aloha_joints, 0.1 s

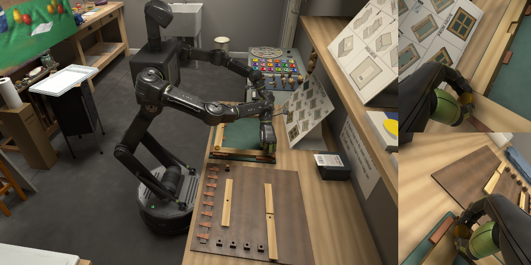R joints 71 9 -82 50 39 -98 116, 617 -179 53, 0 -1 -100, 25 -97 1, 19, tips 14 31 124, 24 64 125, 6 64 125, -10 43 56, -22 42 51. L joints 64 39 -76 76 70 -46 3, 603 179 54, 0 0 -100, -83 56 0, 18, tips 15 -33 124, 23 -64 125, 5 -67 124, -10 -42 56, -22 -41 51. Torso joints 443. Base. Camera 469 -1186 926, -16 77 -61, 98 18 -3
[1.124, 0.678, -1.322, 1.328, 1.217, -0.804, 0.045, 0.19, 0.015, -0.033, 0.124, 0.023, -0.064, 0.125, 0.005, -0.067, 0.124, -0.010, -0.042, 0.056, -0.022, -0.041, 0.051, 1.238, 0.165, -1.438, 0.865, 0.681, -1.708, 2.030, 0.19, 0.014, 0.031, 0.124, 0.024, 0.064, 0.125, 0.006, 0.064, 0.125, -0.010, 0.043, 0.056, -0.022, 0.042, 0.051, 0.443, 0.000, 0.000, 0.000]

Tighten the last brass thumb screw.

[1.126, 0.673, -1.328, 1.339, 1.169, -0.816, 0.117, 0.03, 0.016, -0.048, 0.119, 0.022, -0.056, 0.123, 0.006, -0.061, 0.122, -0.011, -0.043, 0.056, -0.021, -0.041, 0.051, 1.238, 0.181, -1.438, 0.893, 0.683, -1.697, 2.008, 0.04, 0.018, 0.048, 0.119, 0.023, 0.055, 0.123, 0.006, 0.055, 0.122, -0.011, 0.042, 0.056, -0.022, 0.042, 0.051, 0.443, 0.000, 0.000, 0.000]
